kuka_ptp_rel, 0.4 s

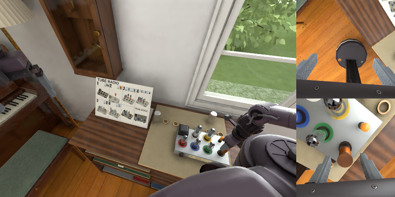R joints 76 119 -115 111 -53 -6 83, 169 -539 151, 0 0 -100, -9 -100 0, 57. L joints 149 17 -133 90 -74 55 148, 493 136 549, 0 0 -100, 0 -100 0, 110. Torso joints 866. Base. Head -29 46. Camera 125 -42 798, 61 -33 -72, -48 -88 0

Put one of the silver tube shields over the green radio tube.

R: PTP_REL {A1 0.31, A2 -8.73, A3 6.69, A4 -10.73, A5 -5.99, A6 5.35, A7 0.50}
L: PTP_REL {A1 -0.17, A2 -0.31, A3 -0.04, A4 -0.34, A5 0.02, A6 0.10, A7 -0.04}
